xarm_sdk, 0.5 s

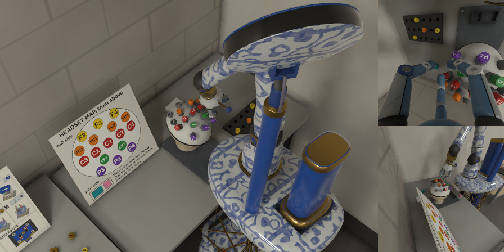R 347 -24 997, 13 -37 -92, 39 87 -30, 27, tips 0 -21 146, 19 10 147, -18 11 146. Base. Camera -493 748 2331, 49 -37 -79, -61 -79 -1
arm.set_servo_cartesian([347.2, -23.9, 996.7, -162.0, 14.9, 160.5])
arm.set_gripper_position(162)
arm.move_thumb(0.0, -21.4, 146.5)
arm.move_index(19.0, 10.5, 146.6)
arm.move_middle(-18.4, 10.9, 146.3)
base.move(0.0, 0.0, 0.0)

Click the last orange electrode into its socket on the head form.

arm.set_servo_cartesian([341.5, -123.7, 920.7, -171.2, 7.1, 158.8])
arm.set_gripper_position(161)
arm.move_thumb(0.0, -21.5, 146.5)
arm.move_index(19.2, 10.5, 146.6)
arm.move_middle(-18.3, 10.8, 146.4)
base.move(-0.1, 0.0, 0.0)
